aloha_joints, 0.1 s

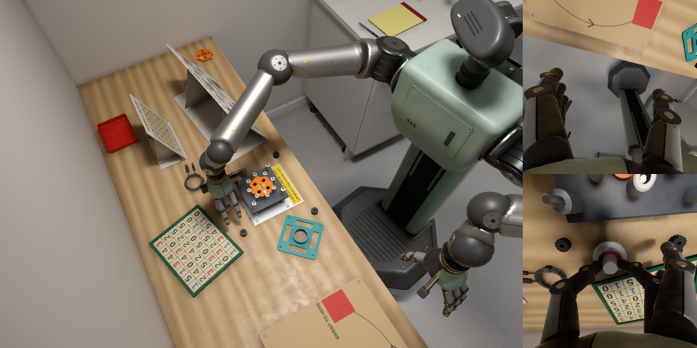R joints 103 28 -128 61 -67 26 43, 663 -321 57, 0 0 -100, 16 99 0, 22, tips 0 -21 145, 23 79 145, 0 19 146, -23 82 144. L joints 151 47 -132 120 -78 36 -118, 440 282 277, 0 0 -100, 0 -100 0, 126, tips 0 76 145, 23 -74 147, 0 -74 147, -23 -74 147. Torso joints 697. Base. Camera 888 263 1222, -29 -43 -86, -80 61 -4
[2.632, 0.823, -2.300, 2.094, -1.360, 0.629, -2.061, 1.00, 0.000, 0.076, 0.145, 0.023, -0.074, 0.147, 0.000, -0.074, 0.147, -0.023, -0.074, 0.147, 1.805, 0.487, -2.234, 1.060, -1.174, 0.447, 0.757, 0.18, 0.000, -0.021, 0.145, 0.023, 0.079, 0.145, 0.000, 0.019, 0.146, -0.023, 0.082, 0.144, 0.697, 0.000, 0.000, 0.000]

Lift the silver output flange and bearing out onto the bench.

[2.632, 0.824, -2.300, 2.094, -1.360, 0.630, -2.061, 1.00, 0.000, 0.076, 0.145, 0.023, -0.074, 0.147, 0.000, -0.074, 0.147, -0.023, -0.074, 0.147, 1.805, 0.487, -2.234, 1.060, -1.173, 0.446, 0.757, 0.22, 0.000, -0.026, 0.145, 0.023, 0.081, 0.144, 0.000, 0.024, 0.146, -0.023, 0.083, 0.143, 0.697, 0.000, 0.000, 0.000]
